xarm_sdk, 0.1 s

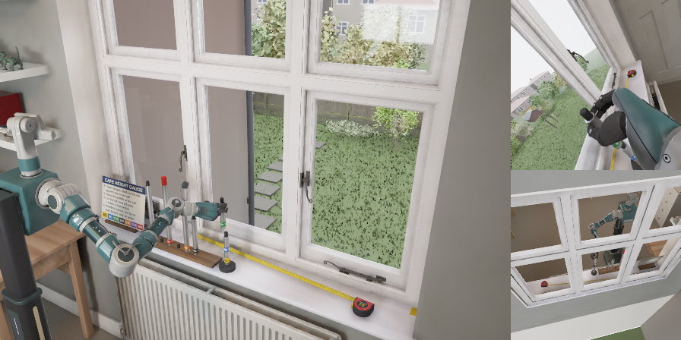R 556 -547 337, 95 -1 -31, -1 -100 0, 19, tips 15 31 124, 23 64 125, 6 64 125, -10 43 56, -22 42 51. Base. Camera -851 -1555 1233, 79 47 -39, 51 -86 -1
arm.set_servo_cartesian([556.5, -546.8, 336.8, -179.9, -71.9, -0.9])
arm.set_gripper_position(164)
arm.move_thumb(14.8, 30.9, 123.7)
arm.move_index(23.3, 64.5, 124.8)
arm.move_middle(5.9, 64.5, 124.8)
arm.move_ring(-10.3, 43.1, 56.1)
arm.move_little(-21.9, 41.8, 50.7)
base.move(0.0, 0.0, 0.0)

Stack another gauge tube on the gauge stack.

arm.set_servo_cartesian([561.2, -557.9, 333.6, -179.8, -71.8, -1.0])
arm.set_gripper_position(33)
arm.move_thumb(17.2, 59.9, 111.7)
arm.move_index(21.5, 50.5, 120.1)
arm.move_middle(5.1, 49.6, 117.9)
arm.move_ring(-10.6, 42.6, 55.7)
arm.move_little(-21.5, 41.7, 50.6)
base.move(0.0, -0.1, 0.0)
